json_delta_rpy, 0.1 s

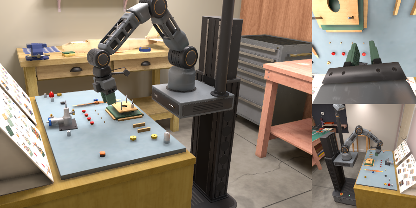R 485 117 121, -22 -4 -97, -16 99 0, 28. Base. Camera 852 1285 550, -42 -84 -34, -90 44 2

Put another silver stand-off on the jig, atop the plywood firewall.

{"arm": {"position": {"x": 22.1, "y": 7.3, "z": -1.3}, "rotation": {"roll": 0.3, "pitch": -1.7, "yaw": 0.0}}}
